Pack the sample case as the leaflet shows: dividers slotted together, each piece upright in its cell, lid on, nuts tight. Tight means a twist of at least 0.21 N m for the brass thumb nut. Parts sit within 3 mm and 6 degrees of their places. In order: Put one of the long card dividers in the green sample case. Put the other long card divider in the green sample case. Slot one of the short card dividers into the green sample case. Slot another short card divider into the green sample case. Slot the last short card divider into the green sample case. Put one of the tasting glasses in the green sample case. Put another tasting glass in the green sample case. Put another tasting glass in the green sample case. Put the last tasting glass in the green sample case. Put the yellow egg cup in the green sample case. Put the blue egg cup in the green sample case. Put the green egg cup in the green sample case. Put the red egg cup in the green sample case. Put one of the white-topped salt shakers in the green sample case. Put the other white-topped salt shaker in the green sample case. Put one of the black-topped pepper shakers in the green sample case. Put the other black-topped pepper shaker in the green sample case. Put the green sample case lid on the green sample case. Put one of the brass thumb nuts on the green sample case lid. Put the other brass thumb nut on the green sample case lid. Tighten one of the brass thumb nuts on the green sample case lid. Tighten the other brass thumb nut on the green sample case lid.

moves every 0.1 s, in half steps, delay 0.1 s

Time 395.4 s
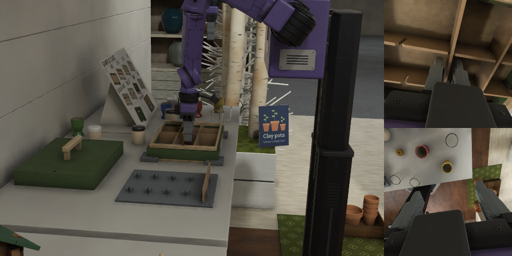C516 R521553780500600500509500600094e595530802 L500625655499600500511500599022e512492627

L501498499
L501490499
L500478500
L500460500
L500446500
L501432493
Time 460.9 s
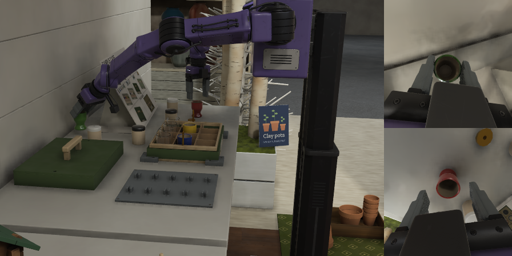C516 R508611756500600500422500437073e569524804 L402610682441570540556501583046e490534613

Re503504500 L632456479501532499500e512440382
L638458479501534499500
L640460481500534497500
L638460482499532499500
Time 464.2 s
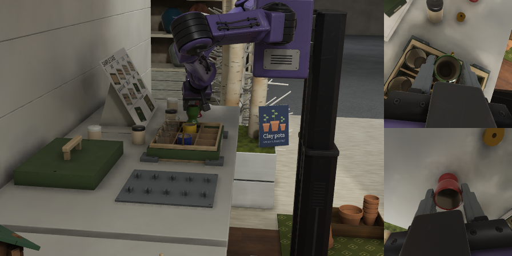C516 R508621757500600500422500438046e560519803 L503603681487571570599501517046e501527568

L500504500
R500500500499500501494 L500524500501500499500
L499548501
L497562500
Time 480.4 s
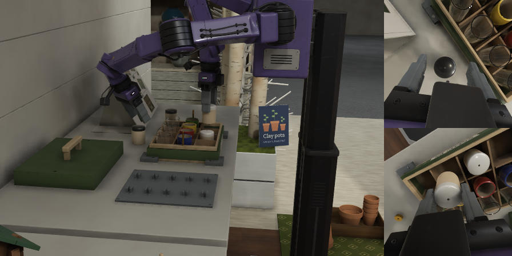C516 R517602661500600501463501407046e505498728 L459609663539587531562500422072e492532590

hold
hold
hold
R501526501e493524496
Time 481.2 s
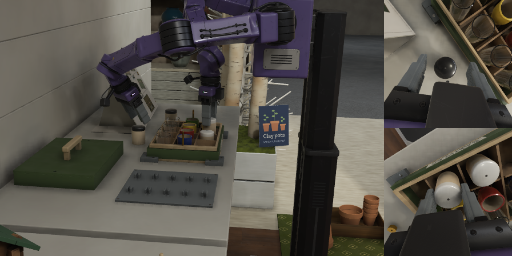C516 R518614661500600501464501407046e503505725 L458611663539587531562500422072e492532590

R503528500 L501550501
L500534500
hold
R500502500
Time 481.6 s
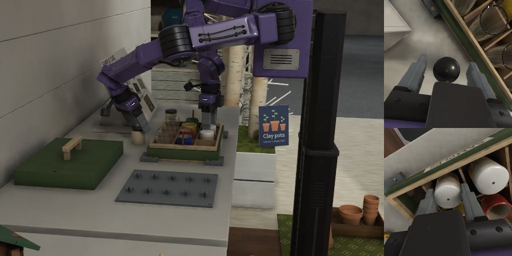C516 R518618661500600500464500407046e502509723 L459619663539587531563499422072e492537593

R500502500500500500511 L500500500501500501469
hold
L500500500500500500500
hold
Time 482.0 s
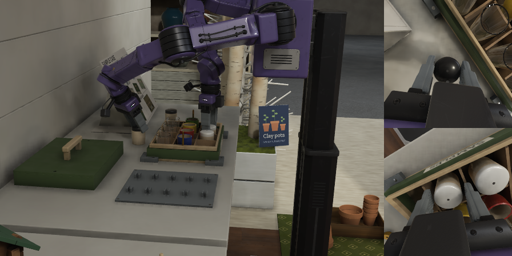C516 R518619661500600500464500407057e502509722 L458619663539587532563500422046e492537593

R500494503 L500496500
R497468506 L501470499500500500494
R492442514500504500503e505462538 L505438494
R476428543500516500500 L518408481
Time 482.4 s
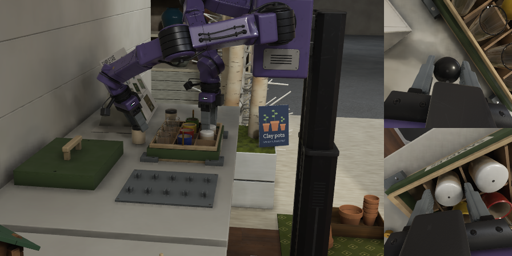C516 R517616662500600500464500407060e502508723 L459617663539587531563500422046e492536592

R460432575500530500503 L536398465e516442430
R445440599500540500500 L554406446e531446409
R438448609499542499500 L570420432
R435456615500544500500e540466623 L586442424
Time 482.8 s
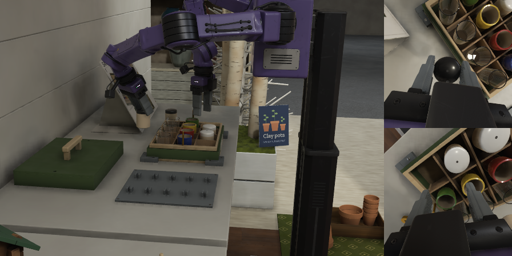C516 R510605674500600500449500414063e505499737 L465600657538587531563500422046e494527582

R433466618500544500505 L597460424
R431480622501546499500 L607478431
R430494624501546499503 L613490436
R431510625501544499500e542510587 L619504442
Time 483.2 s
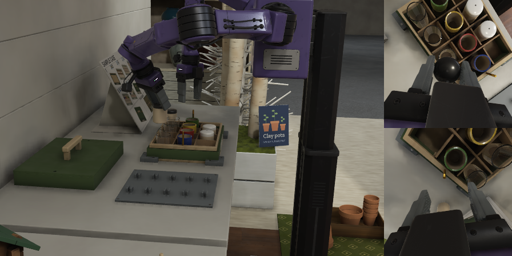C516 R500599691500600499431499428068e512494758 L478594646538587532563501423046e505521564

R431522622503544500503e536520578 L620512446
R434532616503542500500 L620516449
R442540605501540501500 L619518450
R457550578501528501500 L606520455
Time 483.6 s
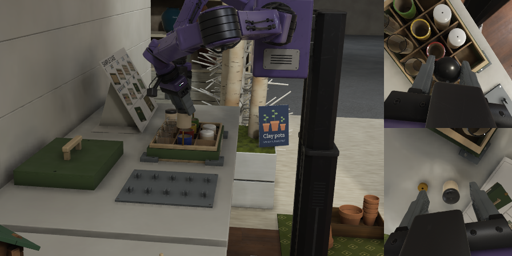C516 R489602711500600499414500448074e519497772 L498595636538587532563500422046e518522550

R476554549501516501500 L592522461
R488540522 L561530473
R495522509 L535538483
L513532493
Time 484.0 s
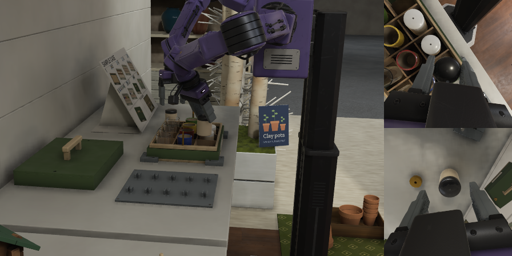C516 R483611722500600500409500460074e519501775 L515600629539587532563500422046e532524543

L504518498
hold
hold
hold
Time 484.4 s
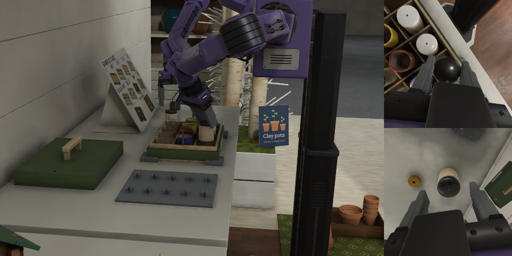C516 R483611722500600500409500460074e519501775 L516603629539587531563500422046e532525543

L499526499e496514504
R500504500 L497552497
R499520504 L497570497
R496540507500502497500 L499566499500500503500
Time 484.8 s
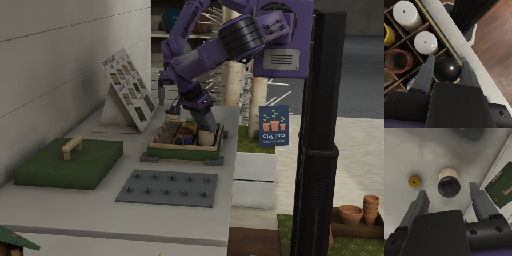C516 R483611722499600500409499460074e519501775 L516607629539586531563500422046e531527543

R496552507e483534495 L499548499
R497550503e484534496 L500530500
R500534500e489522495 L500512500
R500516500e494510497
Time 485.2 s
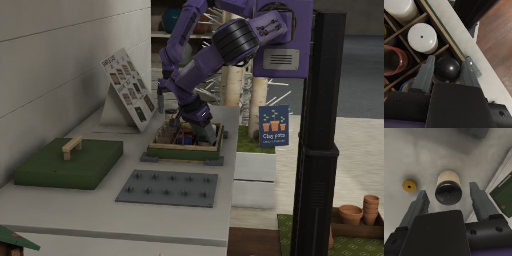C516 R482619723501600500408501460074e516506774 L516617628538587531563500422046e528529545

hold
R500500500500500503467 L501502499500500500511
hold
R500500500500500500500 L500500500
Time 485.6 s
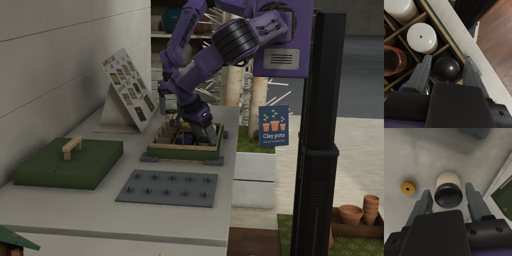C516 R482621723500600500408500460047e516508773 L516617628538587531563500422057e528529545

hold
R500494500 L499494501
R504466496500500500494 L497468500
R512434487 L491440497
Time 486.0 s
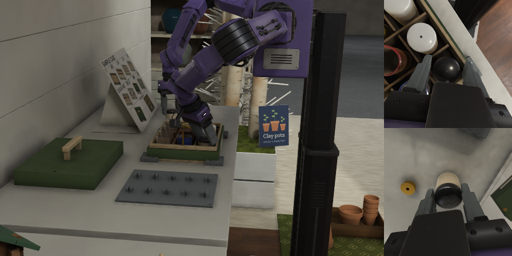C516 R482620723501600500408500460046e516507773 L516616628538587531563500422057e528529545

R530412465 L470416491497494503500
R549404442e521438490 L442414483493488504500
R563406425e515438478 L410428476489480509500
R567410417e512438470 L387450471488476510497
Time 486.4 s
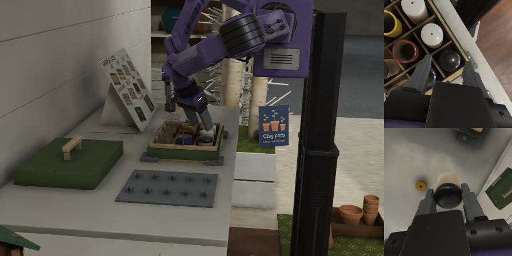C516 R488606717500600500408500460046e519499773 L510603627535588531566500425057e531526543

R571416413e509438459 L375464467486472512500
R574424410e504440449 L370472465486472512500
R579436404e498446438 L370472465485472513500
R585450399 L370474465485472513500
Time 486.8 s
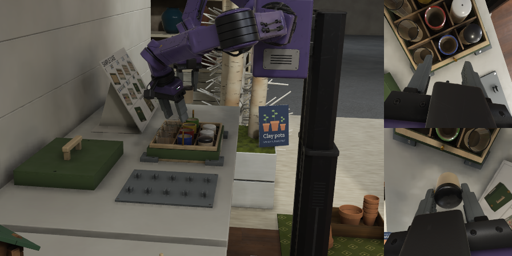C516 R499592702500600500408500461046e521488767 L489597621525593528577499436054e528523544

R588474396 L370480465485470513500
R586502397 L369488464485470513500e456488530
R573544412 L370498463483470512500e449492537
R557578430 L370506463482472510497e440496546
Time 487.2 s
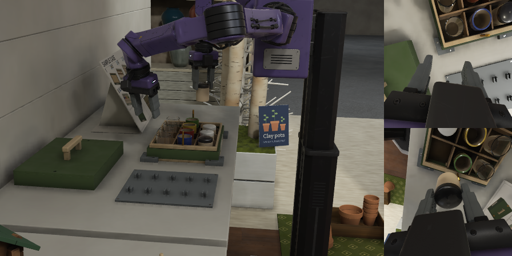C516 R514588685500600501408500460046e519480752 L466594615514596523587500450054e521519549

R537594458e455542408 L370516463480472509500
R519588480e464546433 L372522464479472508500
R508560494 L372526464479472508500
R501530499 L374528464482472508500
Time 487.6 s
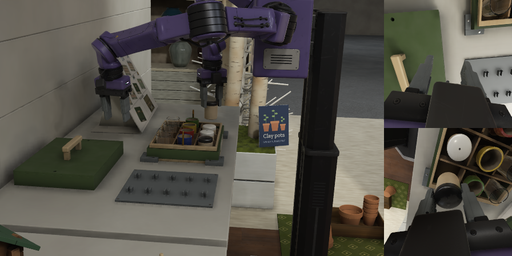C516 R520603678501600501408501460046e511485735 L444596609507599514594498465051e511519557

L374528464482470508500
L380528464482472508500
L396524468482476508500
L419518475486482506500
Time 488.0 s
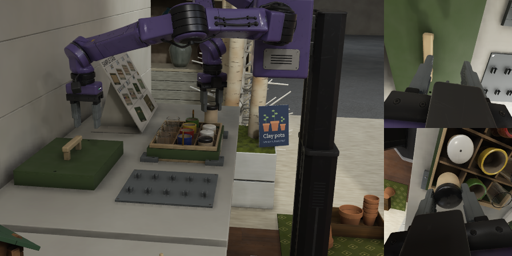C516 R520605677500600500408500460046e510487733 L423600603503600505598498482051e499521572

L451512484
L477506492496496504500
hold
hold
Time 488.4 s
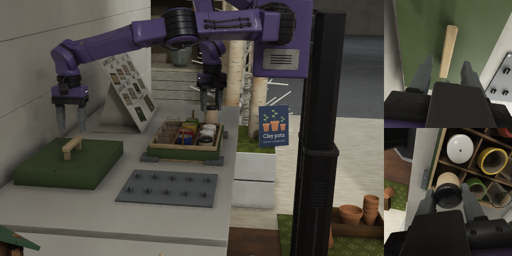C516 R520605678501600500408500460046e510487733 L415602600500600500599500488051e494525583

hold
R500526500 L500520500
R501554501499498501500 L499540499
R501572501 L499558499
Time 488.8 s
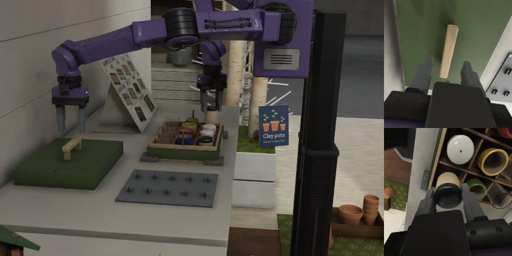C516 R520607677501600500408501460046e510488732 L415604600500600500599500488051e494525582

R500568500e481546462 L497560497
R500548500e487534473 L499556499499498501500
R501528501e491522486 L500548500
R501512501e497510494 L501530501
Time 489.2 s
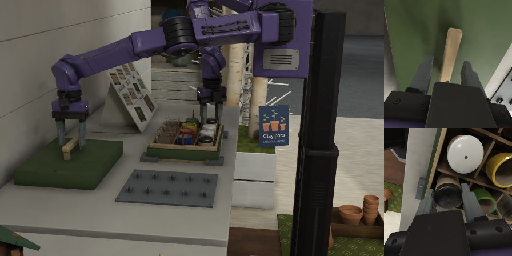C516 R520618677500600500408500460046e507495726 L414614599500600500599500488051e493531586

Re499504499 L501514501500500500500
hold
R500502500501500501511 L500500500500500500460
L500500500500500500460
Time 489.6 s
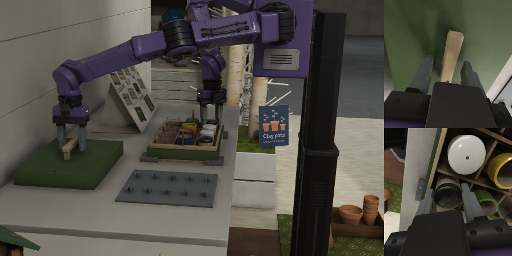C516 R520619677500600500409500460046e506496725 L415617600500600500599500489051e493533587

R501502501 L500500500500500500466
hold
R500496503 L499498501
R500468506500502500500 L499472501
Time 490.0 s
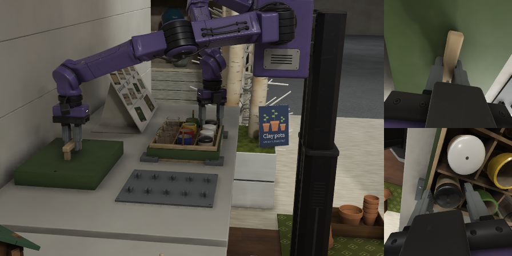C516 R520618677500600500409500460057e506496725 L415616600500600500599500488020e493533587

R493434513500506500500e521454545 L503442503e506466470
R484408534500518500500e535434577 L520408511e517440444
R476400560500532500500e545430603 L546392521e529428426
R468400580500544500500e558430619 L577406535
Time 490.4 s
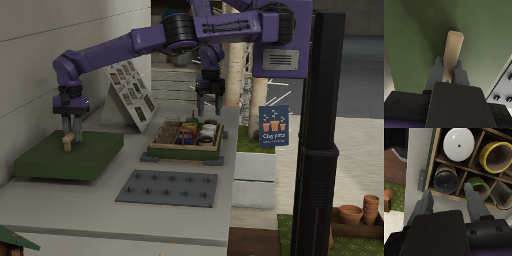C516 R518610680500600500407500463057e509489731 L415610600500600500599500489020e494529583

R466402589500548500500e571438625 L603432545
R464406593500550500500e583448625 L619460552
R466408594500550500500e592458621 L623472556
R467412599501550499500e602468613 L626476556
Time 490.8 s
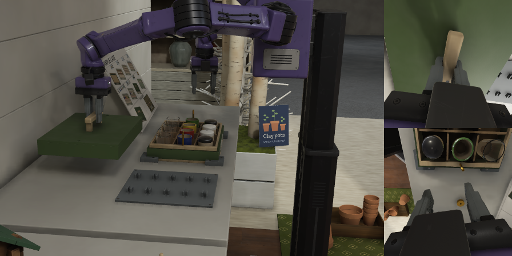C516 R512591696499600499400499492057e521478752 L433596608499600499599501489020e501517569

R472414603501550499500e609480606 L628476557
R476418607501548499500e613490599 L629478559
R480422608501550499500e614498589 L628478557
R485428609501550499500e611518586 L628478557
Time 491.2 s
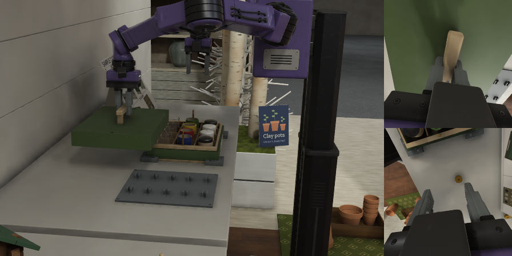C516 R507577713499600499402499521057e539474771 L454593617499600500599501489020e509512560

R492434611501548499500e606548595 L626478556
R499440612501546499500e600580600 L620478556
R509448613501544499500e593620605 L615480553
R514456613501544499500e581676604 L608482558
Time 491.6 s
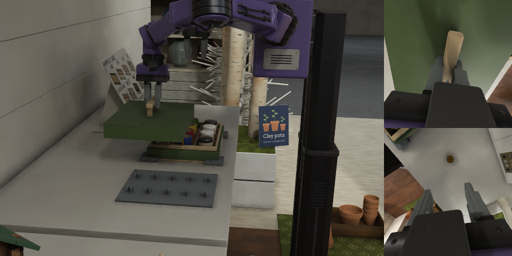C516 R505565731499600499412500548057e558481788 L475589626499600500599501489020e513509557

R520464613501542499500e565718583 L602484561
R519470614504542498500 L593484571
R516474623504544498500e543698521 L583488587
R512474627504546498500e541642500 L569494599
